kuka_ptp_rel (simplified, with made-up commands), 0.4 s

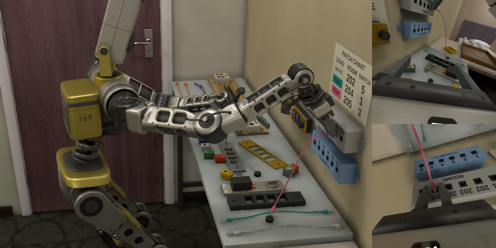R joints 94 54 -49 48 59 -92 -1, 578 -555 287, 51 -12 -85, 23 97 0, 26. L joints 53 -3 -49 69 -87 43 -53, 504 -220 157, 10 -98 -15, -100 -10 0, 110. Torso joints 334. Base. Camera -307 -1661 939, 32 85 -42, 93 -36 0

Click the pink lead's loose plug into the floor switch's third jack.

R: PTP_REL {A1 0.30, A2 2.36, A3 0.86, A4 4.99, A5 0.73, A6 -3.35, A7 1.91}
